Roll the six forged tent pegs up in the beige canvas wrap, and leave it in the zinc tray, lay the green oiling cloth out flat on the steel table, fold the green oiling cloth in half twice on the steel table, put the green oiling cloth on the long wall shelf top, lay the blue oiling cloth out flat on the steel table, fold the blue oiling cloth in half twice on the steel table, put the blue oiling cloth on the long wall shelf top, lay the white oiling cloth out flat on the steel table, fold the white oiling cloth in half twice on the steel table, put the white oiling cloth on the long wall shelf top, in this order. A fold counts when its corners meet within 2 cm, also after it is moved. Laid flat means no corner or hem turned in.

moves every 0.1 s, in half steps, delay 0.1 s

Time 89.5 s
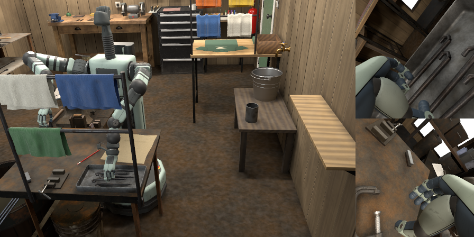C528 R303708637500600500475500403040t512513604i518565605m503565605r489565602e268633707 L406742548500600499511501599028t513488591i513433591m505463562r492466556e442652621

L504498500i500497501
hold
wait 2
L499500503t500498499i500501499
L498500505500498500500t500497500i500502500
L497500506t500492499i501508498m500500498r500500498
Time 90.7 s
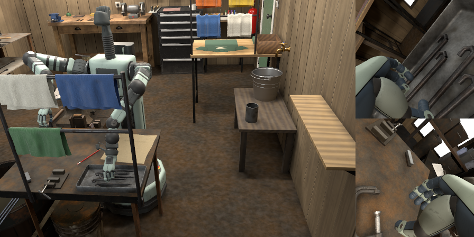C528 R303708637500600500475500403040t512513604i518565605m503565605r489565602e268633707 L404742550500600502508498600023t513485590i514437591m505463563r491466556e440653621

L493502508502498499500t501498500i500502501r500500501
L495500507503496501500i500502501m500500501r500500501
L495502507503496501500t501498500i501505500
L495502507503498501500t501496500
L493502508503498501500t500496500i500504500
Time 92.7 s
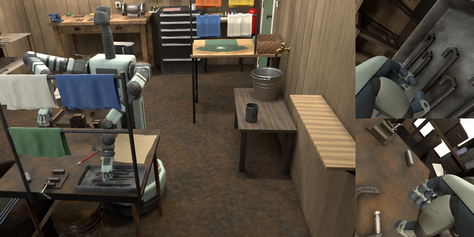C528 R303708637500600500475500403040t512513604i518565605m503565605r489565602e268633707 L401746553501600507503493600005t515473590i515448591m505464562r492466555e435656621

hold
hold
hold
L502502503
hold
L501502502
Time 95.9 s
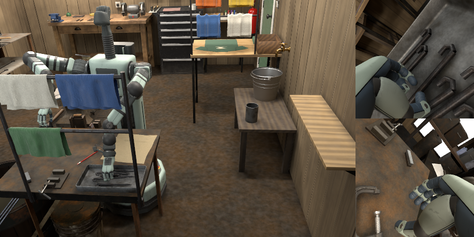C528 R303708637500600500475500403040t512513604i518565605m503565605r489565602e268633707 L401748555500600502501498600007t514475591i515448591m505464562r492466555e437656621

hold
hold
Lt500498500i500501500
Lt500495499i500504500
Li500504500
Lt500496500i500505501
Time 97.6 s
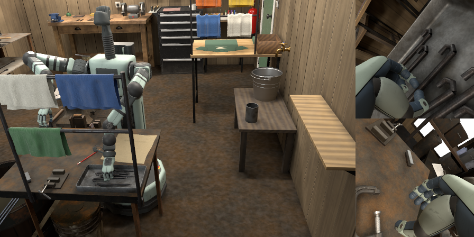C528 R303708637500600500475500403040t512513604i518565605m503565605r489565602e268633707 L401749555500600501500499600000t514471590i516454592m505463557r492466551e437656621

L501488502m500500498r500499498
L503482501
L503478501
L501478502
L501476502
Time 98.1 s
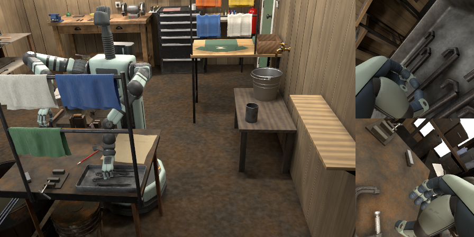C528 R303708637500600500475500403040t512513604i518565605m503565605r489565602e268633707 L401746555500600501500499600000t514471590i516454592m505463555r492465549e438654621

L501478502
L503480501
hold
L501494502
hold
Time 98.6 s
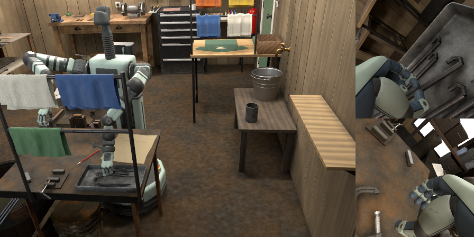C528 R303708637500600500475500403040t512513604i518565605m503565605r489565602e268633707 L401741555500600501500499600000t514471590i516454592m505463555r492465549e439650621

hold
L501492502
L501484502
L503480501
L503482501
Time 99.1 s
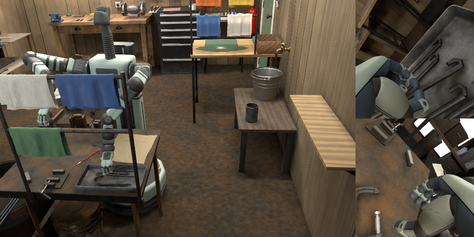C528 R303708637500600500475500403040t512513604i518565605m503565605r489565602e268633707 L401739555500600501500499600000t515471590i516454592m505463555r492465549e439649621

L501482502
L501482502
hold
hold
hold
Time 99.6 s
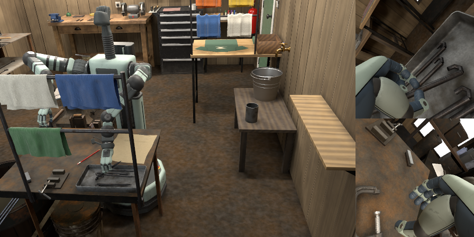C528 R303708637500600500475500403040t512513604i518565605m503565605r489565602e268633707 L401736555500600501500499600000t515471590i516454592m505463555r492465549e439647621

L501490502
L501482502
L502478503e507496501
L504480502
L503480501
L501478502
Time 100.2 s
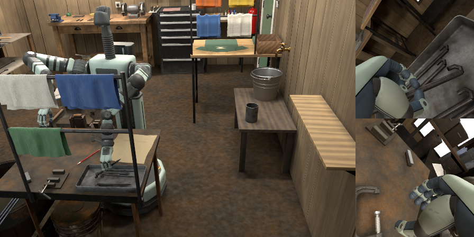C528 R303708637500600500475500403040t512513604i518565605m503565605r489565602e268634707 L402732555500600501500499600000t515471590i516454592m505463555r492465549e441644622

L501478502
L501480502
L501480502
L501480502
L501480502
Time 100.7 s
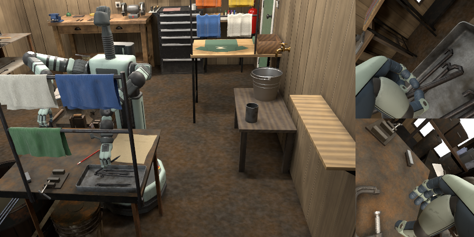C528 R303708637500600500475500403040t512513604i518565605m503565605r489565602e268634707 L401728555500600501500499600000t515471590i516454592m505463555r492465549e442642622

L501480502
L503478501
L503478501
L502480503
L502482503
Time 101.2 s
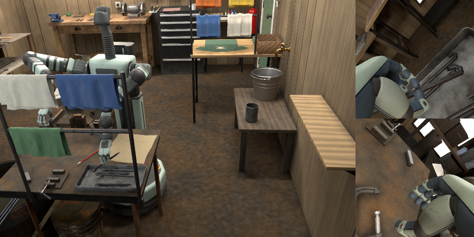C528 R303708637500600500475500403040t512513604i518565605m503565605r489565602e268634707 L401722555500600501500499600000t515471590i516454592m505463555r492465549e442638623

L501488502
L503494501
hold
hold
L502498508
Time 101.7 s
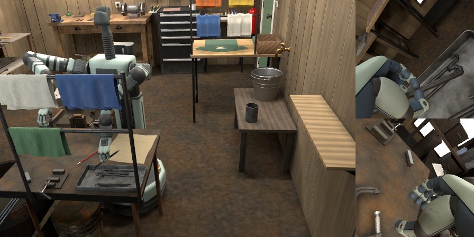C528 R303708637500600500475500403040t512513604i518565605m503565605r489565602e268634707 L401720555500600501500499600000t515471590i516454592m505463555r492465549e442637623

L503498517
L504498528498502501500
L508500539498506501500
L510500550500506500500
L511502556500506500500
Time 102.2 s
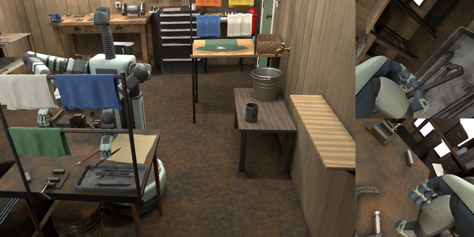C528 R303708637500600500475500403040t512513604i518565605m503565605r489565602e268634707 L403720563500600500503500600000t515471590i516454592m505463555r492465549e448634625

L509502557500506500500
L510502559501506502500
L510502559501506502500
L510504559500508500500e526498506
L509506557e524500505
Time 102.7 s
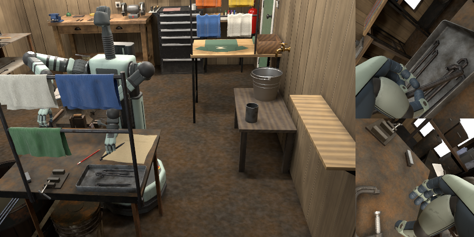C528 R303708637500600500475500403040t512513604i518565605m503565605r489565602e268634707 L405721576500600500508500600000t515471590i516454592m505463555r492465549e454631627

L509508557500506500500
L508512560500506500500
L510516566500504500500
L509520569500504500500
L511522568500504500500
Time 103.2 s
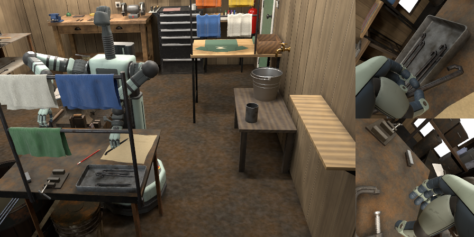C528 R303708637500600500475500403040t512513604i518565605m503565605r489565602e268633707 L407726594500600499514501599000t515471590i516454592m505463555r492465549e459630628

L509526564500504500500
L508528560500504500500
L507528553500504500500e497522490
L508526546500504500500
L505526534500504500500
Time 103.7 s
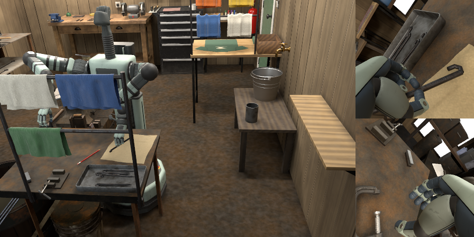C528 R303708637500600500475500403040t512513604i518565605m503565605r489565602e268633707 L410733609500600499517501599000t515471590i516454592m505463555r492465549e458635626

L504524523502504499500t500496499i500505497m500499499r500499499
L502520515
L502518508
L502518503
L503516501498500501500
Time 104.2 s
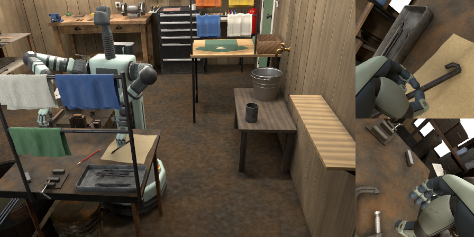C528 R303708637500600500475500403040t512513604i518565605m503565605r489565602e268633707 L410738612500600500519500598000t514471591i516454592m505462554r492464548e457638625

L501516502
L503516501
L503514501
L505514502
L507514501
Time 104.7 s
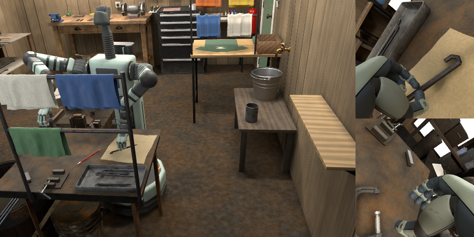C528 R303708637500600500475500403040t512513604i518565605m503565605r489565602e268633707 L410743612500600499519501598001t514472591i516455592m505462554r492464548e457642624

L507514501
L505512502
L504508500
L504504500
L503502501
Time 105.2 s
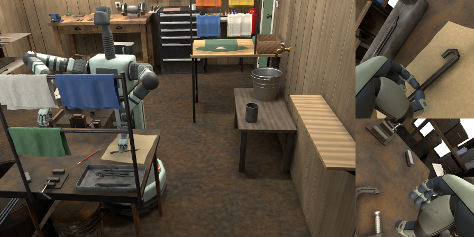C528 R303708637500600500475500403040t512513604i518565605m503565605r489565602e268633707 L412746612500600499519501598001t514472591i516455592m505462554r492464548e459645624

hold
hold
hold
L501502502
L501506502
L501506502
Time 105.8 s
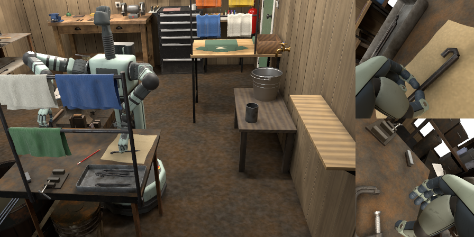C528 R303708637500600500475500403040t512513604i518565605m503565605r489565602e268633707 L412747612500600499519501598001t514472591i516455592m505462554r492464548e459645624

L501506502
hold
hold
hold
Lt500497499i500502499
L501498502t500500499i500501500
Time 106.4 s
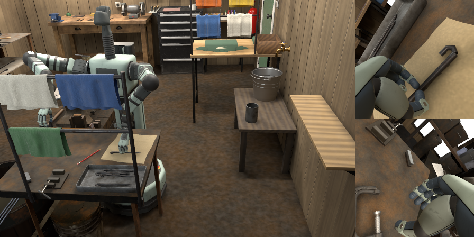C528 R303708637500600500475500403040t512513604i518565605m503565605r489565602e268633707 L412748612500600499519501598001t514472591i516455592m505462554r492464548e459647624

Lt500501500i500499500
hold
Lt500503500i499494500m500500502r500501503
Lt500503500i499493500m500499503r500501504
Lt500501500m500501506r500501505
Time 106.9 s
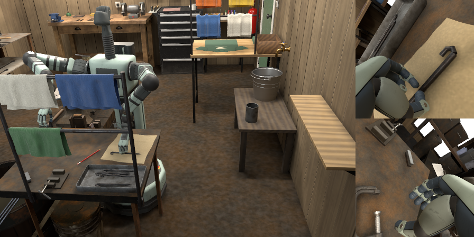C528 R303708637500600500475500403040t512513604i518565605m503565605r489565602e268633707 L412748612500600499519501598004t514473591i515451592m505462555r492465549e459647624

Li500498500m500501506r500501504
Lr500501503
Lr500500502
Lm500500501
Lm500500501r500500501
hold
L501496502
L501490502
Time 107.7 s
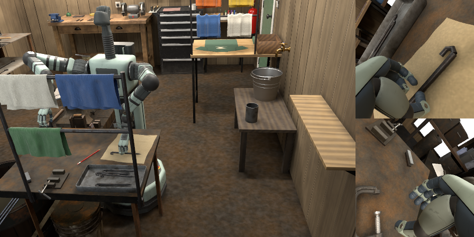C528 R303708637500600500475500403040t512513604i518565605m503565605r489565602e268633707 L412748612500600499519501598006t514474591i515447592m505463562r492466555e459646624

L501478502
L501466502e511478507
L503458501
L503458501502502499500
L502464496502500499500
